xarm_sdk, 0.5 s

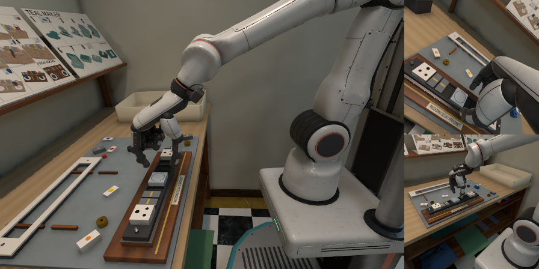R 498 28 111, 1 1 -100, 100 -3 1, 33, tips 21 29 177, 22 104 178, 9 62 105, -14 57 93, -30 56 84. Base. Camera 371 519 429, 1 -90 -45, -100 2 -6
arm.set_servo_cartesian([498.0, 27.6, 111.4, 179.7, -0.6, 88.5])
arm.set_gripper_position(206)
arm.move_thumb(21.1, 28.8, 176.5)
arm.move_index(21.8, 104.5, 178.0)
arm.move_middle(9.0, 61.8, 105.3)
arm.move_ring(-14.3, 56.7, 93.3)
arm.move_little(-30.4, 55.9, 84.4)
base.move(0.0, 0.0, 0.0)

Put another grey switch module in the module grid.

arm.set_servo_cartesian([477.3, -94.5, 111.9, 179.7, 0.1, 94.2])
arm.move_thumb(21.2, 28.7, 176.6)
arm.move_middle(9.0, 61.9, 105.5)
arm.move_ring(-14.4, 56.9, 93.5)
arm.move_little(-30.1, 55.8, 84.3)
base.move(0.0, 0.1, 0.0)
